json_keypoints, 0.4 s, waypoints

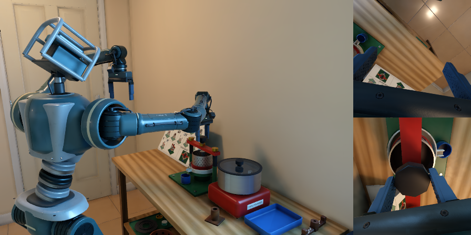R 588 -333 237, -1 0 -100, -95 31 0, 55. L 353 -15 462, 0 0 -100, 0 100 0, 110. Base. Camera -626 -888 640, 84 49 -22, 50 -87 -2
{"right": {"points": [588.8, -332.3, 356.9, 623.6, -344.4, 236.7, 552.6, -320.9, 237.1]}, "left": {"points": [352.7, -14.7, 582.0, 352.7, 50.3, 462.0, 352.6, -79.7, 462.0]}, "base": [0.0, 0.0, 0.000]}

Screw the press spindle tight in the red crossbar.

{"right": {"points": [587.4, -332.3, 356.8, 599.3, -364.6, 236.9, 575.2, -301.3, 236.6]}, "left": {"points": [352.3, -14.7, 582.0, 352.3, 50.4, 462.0, 352.3, -79.6, 462.0]}, "base": [0.2, 0.1, 0.000]}
